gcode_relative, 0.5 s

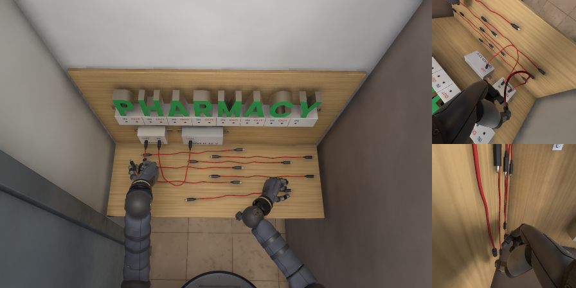R 533 -238 28, 12 -81 -57, 99 11 6, 17, tips 15 24 125, 16 69 125, 6 44 74, -10 40 66, -21 39 59. L 543 291 227, 60 68 -43, -44 72 53, 0, tips 15 -36 124, 16 -57 125, 7 -45 63, -10 -43 56, -22 -41 51. Base. Camera 190 21 1287, 39 1 -92, 2 -100 0

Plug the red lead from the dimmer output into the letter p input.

T2 G91 G1 X14.9 Y6.7 Z26.6 A6.1 B4.1 C-10.8 S0.4
